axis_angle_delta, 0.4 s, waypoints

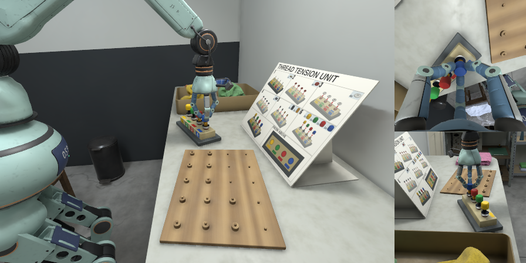R 549 -78 863, 0 1 -100, -98 -19 0, 21, tips 0 -19 146, 16 9 146, -16 9 147. Camera 237 -686 1118, 37 83 -43, 90 -43 -5

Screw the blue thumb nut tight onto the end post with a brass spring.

rotation: 0.00 0.00 -1.00 5.7; gripper: 0.6; thumb: 0.0 0.8 -0.4; index: -1.2 -0.4 -0.6; middle: 1.1 -0.8 -0.6
